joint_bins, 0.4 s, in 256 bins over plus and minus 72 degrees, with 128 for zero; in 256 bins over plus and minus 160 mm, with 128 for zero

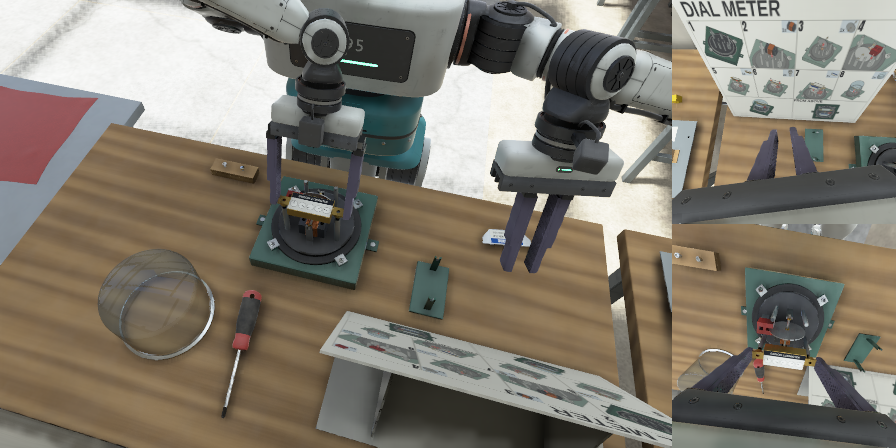R joints 135 12 -107 123 -75 69 106, 353 -14 1017, 36 -1 -93, 2 100 0, 114. L joints 100 68 -68 125 -90 104 65, 422 302 1075, 38 6 -92, 16 -99 0, 22. Torso joints 338. Base. Camera 747 111 1586, -53 -11 -84, -22 97 1

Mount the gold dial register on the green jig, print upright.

127 127 126 129 126 127 130 206 128 128 128 128 128 128 128 45 128 128 128 128
